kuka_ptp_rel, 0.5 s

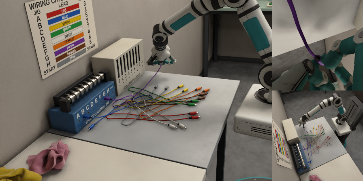R joints 3 23 100 -39 46 84, 657 -143 70, 25 -47 -85, 41 -74 53, 19, tips 0 28 100, 26 -8 108, 11 6 140, -11 4 140, -26 -9 108. Torso joints 544. Camera -70 1227 666, 50 -75 -43, -85 -52 -8

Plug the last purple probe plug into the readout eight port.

PTP_REL {A1 4.64, A2 -3.06, A3 3.29, A4 19.28, A5 -13.52, A6 -46.20}
GRIP(3.5)
